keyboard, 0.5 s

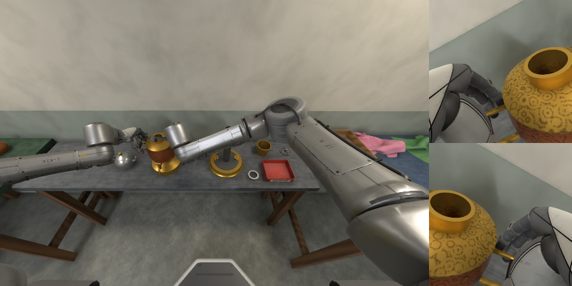R -176 540 501, -17 98 8, -1 -8 100, 48, tips 13 18 134, 25 85 136, 7 80 136, -11 77 131. L -343 540 498, 17 98 8, 0 8 -100, 48, tips 14 -20 134, 25 -87 136, 6 -81 136, -12 -78 131. Base. Head 0 46. Camera 684, 0 72 69, 100 0 0

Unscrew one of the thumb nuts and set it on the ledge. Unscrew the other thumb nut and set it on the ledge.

R> d3 r37 s1 z19 thumb -2 -7 0 index 0 6 0 middle 0 9 0 ring 0 14 0 L> d1 r37 z18 thumb -1 8 0 index 0 -4 0 middle 0 -9 -1 ring 0 -12 0
